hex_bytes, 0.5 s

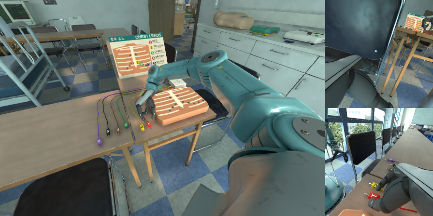R -65 428 400, 26 83 -50, -89 1 -45, 13, tips 15 27 125, 15 67 125, 6 44 75. L -118 618 -131, 51 56 65, 78 1 -62, 96, tips 15 12 123, 21 -106 124, 4 -106 125. Base. Head -48 42. Camera 1187, 0 67 74, 100 0 0

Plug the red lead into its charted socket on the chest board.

7F684386C8078187E1DD2800800800800800800800800800800800800800800800000800800800800800800800800800800800800800800
